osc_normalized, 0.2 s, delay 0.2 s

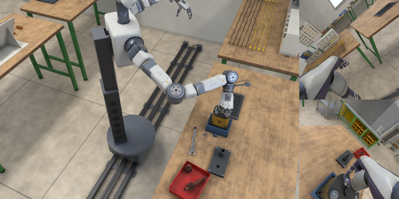R 475 -635 185, 1 0 -100, -47 -88 0, 4, tips 15 33 124, 16 60 125, 6 45 63, -10 43 56, -22 42 51. L 646 425 217, 0 0 -100, -76 65 0, 96, tips 15 10 123, 21 -103 125, 4 -104 126, -13 -104 122, -29 -103 103. Base. Camera -216 -1457 1372, 19 66 -73, 95 -30 -3

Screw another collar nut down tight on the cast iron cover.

[0.000, -0.004, -0.002, 0.008, 0.007, 0.451, 0.77, -0.001, -0.029, 0.002, -0.001, 0.028, 0.002, 0.000, 0.000, 0.000, 0.000, 0.000, 0.000, 0.000, 0.000, 0.000, 0.000, 0.000, 0.000, 0.000, 0.000, 0.000, -1.00, 0.000, 0.000, 0.000, 0.000, 0.000, 0.000, 0.000, 0.000, 0.000, 0.000, 0.000, 0.000, 0.000, 0.000, 0.000, 0.000, 0.000, 0.000]
